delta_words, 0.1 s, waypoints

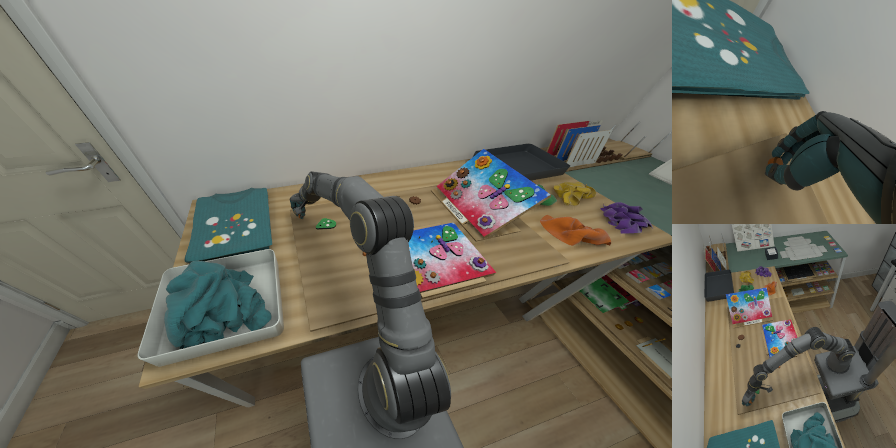R -133 571 596, 0 100 0, -69 0 72, 9, tips 14 27 104, 17 48 105, 4 49 105. Base. Camera 624, 0 72 69, 100 0 0

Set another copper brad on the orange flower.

R right 66 up 38 near 23 cw 4 close 9t500507498i500497499m500495498 B501501500
